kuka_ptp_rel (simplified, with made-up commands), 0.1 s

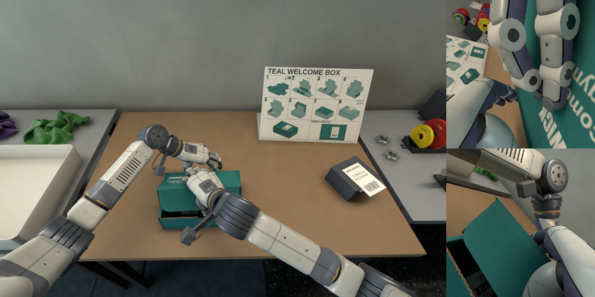R joints 25 14 -64 116 0 -63 35, 429 119 121, 27 24 -93, 71 61 36, 96, tips 17 -11 123, 21 108 123, 4 104 125, -12 104 121, -28 102 104. L joints 29 26 -28 85 72 -73 -61, 556 123 62, 9 -13 -99, -17 98 -14, 94, tips 16 8 123, 20 -97 127, 4 -106 125, -13 -107 122, -28 -103 103. Torso joints 740. Base. Head 6 48. Camera 128 8 670, 67 7 -74, 10 -99 0

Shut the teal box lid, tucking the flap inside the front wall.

R: GRIP(86.2)
R: SET_middle({middle_x -1.0, middle_y -0.7, middle_z 0.8})
L: GRIP(93.5)
